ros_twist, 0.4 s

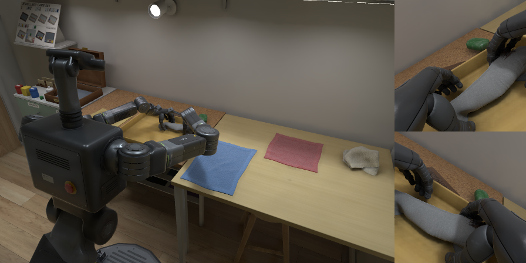R 702 -58 781, 10 27 -96, 98 14 14, 66, tips 15 7 125, 21 87 125, 4 87 126, -12 87 122, -28 89 109. L 701 57 781, 9 -28 -96, -98 14 -14, 65, tips 14 -6 125, 21 -87 125, 4 -87 125, -13 -87 121, -27 -88 109. Base. Camera -457 -681 1602, 76 36 -54, 43 -90 -1

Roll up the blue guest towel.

right_twist: {linear: {x: -0.002, y: 0.001, z: 0.024}, angular: {x: 0.00, y: 0.00, z: 0.00}}
right_gripper: {position: 0.065}
right_thumb: {thumb_x: 0.000, thumb_y: 0.000, thumb_z: 0.000}
right_index: {index_x: 0.000, index_y: 0.000, index_z: 0.000}
right_middle: {middle_x: 0.000, middle_y: 0.000, middle_z: 0.000}
right_ring: {ring_x: 0.000, ring_y: 0.000, ring_z: 0.000}
right_little: {little_x: 0.000, little_y: 0.000, little_z: 0.000}
left_twist: {linear: {x: 0.000, y: 0.000, z: 0.022}, angular: {x: 0.00, y: 0.00, z: 0.00}}
left_gripper: {position: 0.065}
left_thumb: {thumb_x: 0.000, thumb_y: 0.000, thumb_z: 0.000}
left_index: {index_x: 0.000, index_y: 0.000, index_z: 0.000}
left_middle: {middle_x: 0.000, middle_y: 0.000, middle_z: 0.000}
left_ring: {ring_x: 0.000, ring_y: 0.000, ring_z: 0.000}
left_little: {little_x: 0.000, little_y: 0.000, little_z: 0.000}
cmd_vel: {linear: {x: 0.000, y: 0.000}, angular: {z: 0.000}}
